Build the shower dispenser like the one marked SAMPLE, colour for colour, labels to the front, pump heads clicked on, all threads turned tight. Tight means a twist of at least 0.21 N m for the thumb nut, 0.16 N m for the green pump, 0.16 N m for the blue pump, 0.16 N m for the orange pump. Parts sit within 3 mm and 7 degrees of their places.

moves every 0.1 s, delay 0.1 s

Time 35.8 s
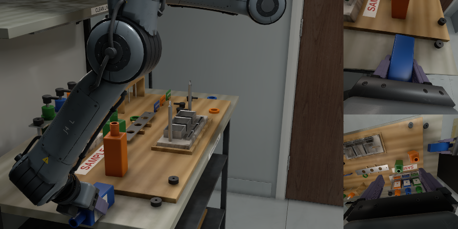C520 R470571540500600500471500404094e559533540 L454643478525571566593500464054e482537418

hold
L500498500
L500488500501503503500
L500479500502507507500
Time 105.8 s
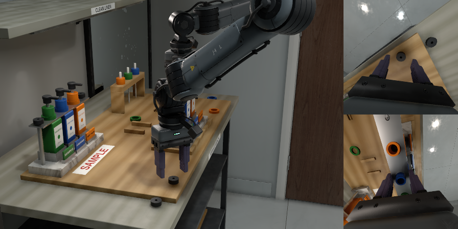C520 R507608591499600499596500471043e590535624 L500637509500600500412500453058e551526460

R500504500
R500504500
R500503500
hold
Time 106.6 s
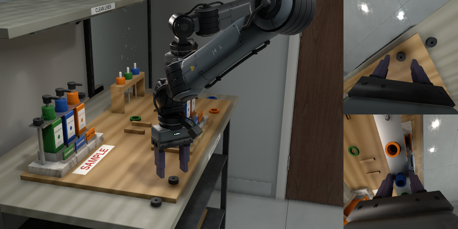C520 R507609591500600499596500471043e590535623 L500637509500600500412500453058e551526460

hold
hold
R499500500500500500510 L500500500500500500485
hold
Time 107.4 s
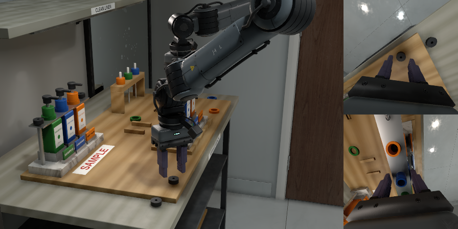C520 R507609591500600499596500471053e589535623 L500637509500600500412500453043e551526460

R501499501 L499500499
R500489502500499500500 L490499492500495500500
R499476504500496500500 L477497484500489500500
R495467514500486500500 L464496475500482500500
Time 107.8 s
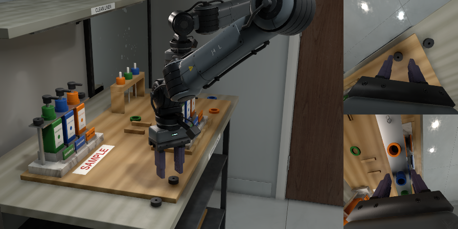C520 R507606591500600499596500472053e590535624 L497636506500600500415500448043e551526461

R492464527500474500500 L455496468500478500500
R490474535500467500500 L451495465500476500500
R489489538500464500500 L453495466500477500500
R489502539501464500500 L465501475500483500500
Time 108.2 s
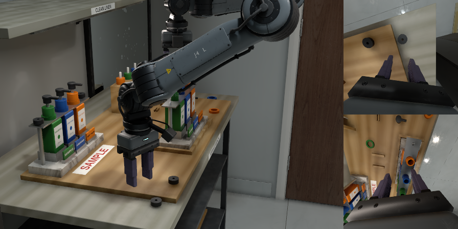C520 R503593604500600499599501512053e593535622 L478634493500600501436501423043e547530467

R489510539501463500500 L479508485500490500500
R489515539500463500500 L491507494499495500500
R488519539500463500500
R489521539501463500500
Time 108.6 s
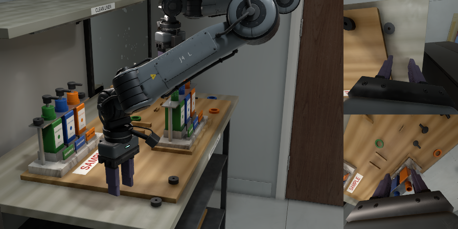C520 R499598621500600499578500563053e588536614 L469636487500600500448500415043e540532470

R488520539501463501500
R489520538500464501500
R490520536500467500500 L500501500
R493519526500476500500e486500521
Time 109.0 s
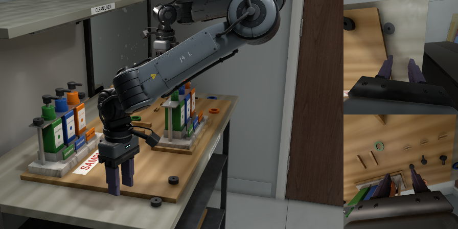C520 R494608638500600500532500595053e579537619 L469636487500600500447500415043e540532470

R496517515500486500500
R499512505500494500500
hold
hold
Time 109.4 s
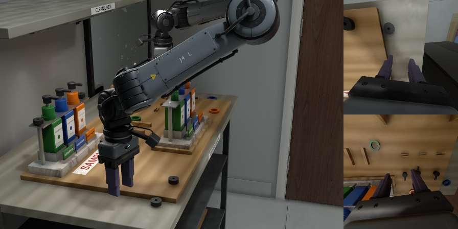C520 R492614644500600500514500599053e574537627 L469636487500600500447500415043e540532470

hold
hold
B495494500
B487483500
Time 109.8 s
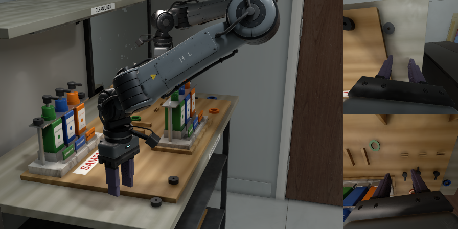C520 R492614643500600500514500599053e575537627 L469636487500600500447500415043e540532470

B478470499
R503500503 B471461499
B468456499
B468456500
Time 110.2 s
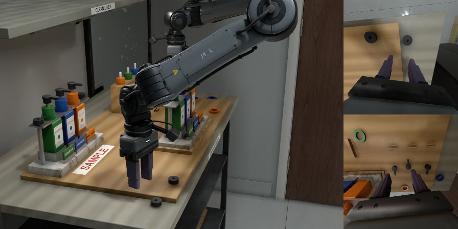C520 R506613654500600500515500599053e586537635 L483636497500600500447500415043e551532479

B471461500
B477470499
B486482499
hold
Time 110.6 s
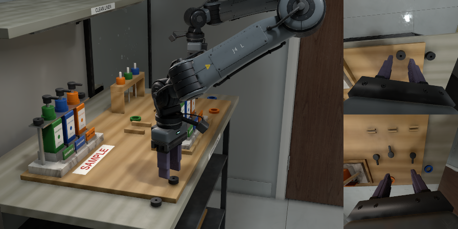C520 R523614666500600500515500599053e604537648 L500637509500600500447500415043e569532491

hold
hold
hold
hold
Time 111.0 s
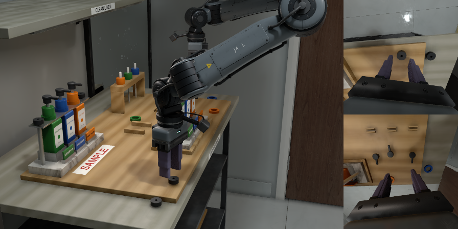C520 R522613666500600500515500599053e605537649 L499636509500600500447500415043e570532492

hold
L503500496
L506501494500499500500
L504501495
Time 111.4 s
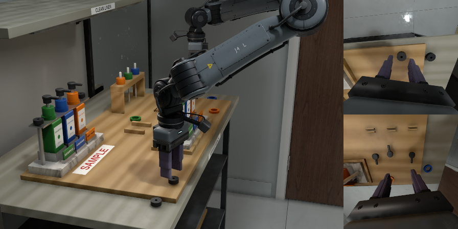C520 R523613666500600500515500599053e605537649 L500636508500600500447500415043e570532492

hold
L499499500
hold
L501501500
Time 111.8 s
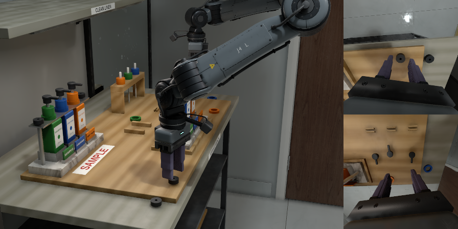C520 R523613666500600500515500599053e605537649 L501636508500600500448500415043e571532492

L500508500
L500514500
L499515501
L500512500
